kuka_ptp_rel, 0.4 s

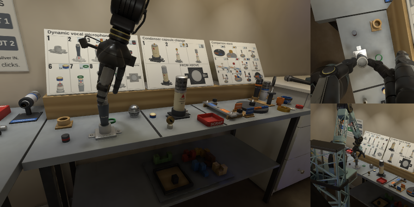R joints -20 33 -11 116 49 23 1, 691 181 148, 22 24 -95, 83 -56 5, 23, tips 0 -24 175, 30 103 174, 0 22 177, -30 95 176. Torso joints 505. Camera 208 376 293, 71 -62 -33, -65 -76 3

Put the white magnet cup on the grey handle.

PTP_REL {A1 0.57, A2 0.63, A3 0.64, A4 -0.10, A5 0.52, A6 -0.52, A7 -0.68}
GRIP(8.2)
